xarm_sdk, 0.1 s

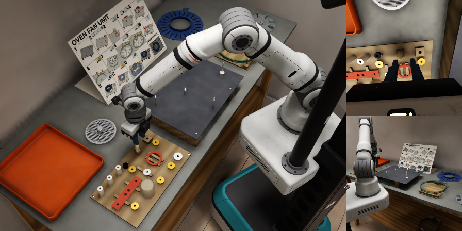R 295 544 89, 0 0 -100, 42 -91 0, 27. Base. Camera -401 826 1170, 52 -32 -79, -52 -85 0
arm.set_servo_cartesian([294.8, 544.5, 89.4, 179.8, 0.2, 24.9])
arm.set_gripper_position(212)
base.move(0.0, 0.0, 0.0)

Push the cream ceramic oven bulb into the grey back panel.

arm.set_servo_cartesian([291.8, 556.9, 86.2, 179.9, -0.2, 25.3])
base.move(-0.1, 0.0, 0.0)
